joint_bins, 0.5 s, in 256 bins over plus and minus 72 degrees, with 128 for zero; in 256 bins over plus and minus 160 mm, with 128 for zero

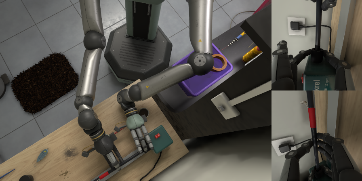R joints 54 -18 12 46 -29 -47 163, 853 76 72, 63 61 -48, -33 -35 -88, 8, tips 0 -18 144, 23 8 146, 0 8 146, -23 8 146. L joints 79 18 -107 79 -26 -97 137, 762 175 71, 83 55 -3, -4 -1 -100, 27, tips 0 24 144, 23 -86 142, 0 -20 145, -23 -78 145. Torso joints 588. Camera 771 133 1011, -26 -5 -97, -21 98 1

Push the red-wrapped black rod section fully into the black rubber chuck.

130 129 129 125 128 129 127 0 128 128 128 128 128 128 128 128 128 128 128 128 128 128 128 128 128 128 128 24 128 128 128 128 128 128 128 128 128 128 128 128 128
